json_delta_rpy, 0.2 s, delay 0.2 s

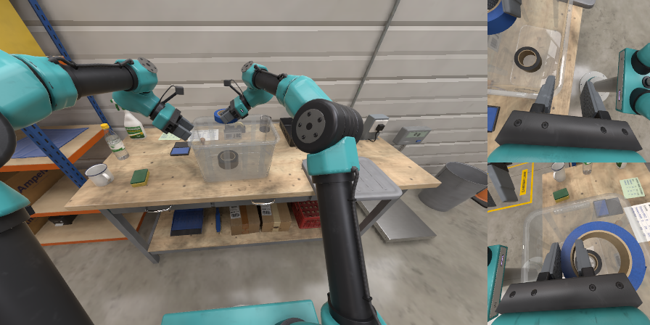R 720 26 1201, -1 82 -57, 100 1 0, 24. L 586 158 1215, 1 -71 -71, -100 -1 0, 45. Camera 54 -6 1510, 76 -6 -65, -8 -100 0

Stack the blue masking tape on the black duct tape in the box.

{"right": {"grip": 0.00}, "left": {"position": {"x": -10.1, "y": 43.3, "z": 2.9}}}
